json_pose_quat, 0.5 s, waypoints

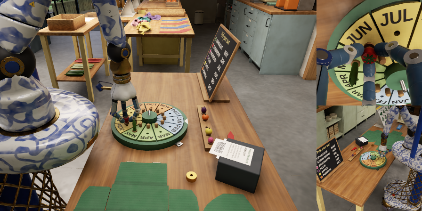R 239 238 65, 1 1 -100, 46 89 1, 18, tips 0 -17 145, 14 8 146, -15 9 145. Base. Camera 565 -410 527, -26 83 -50, 96 29 0
{"arm": {"position": [0.239, 0.238, 0.065], "rotation": [0.005, 0.238, 0.971, 0.005], "gripper": 0.018, "thumb": [0.000, -0.017, 0.145], "index": [0.014, 0.008, 0.146], "middle": [-0.015, 0.009, 0.145]}, "base": [0.000, 0.000, 0.000]}

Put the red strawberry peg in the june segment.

{"arm": {"position": [0.239, 0.238, 0.055], "rotation": [0.006, 0.239, 0.971, 0.005], "gripper": 0.002, "thumb": [0.000, -0.010, 0.142], "index": [0.005, 0.002, 0.141], "middle": [-0.006, 0.003, 0.141]}}
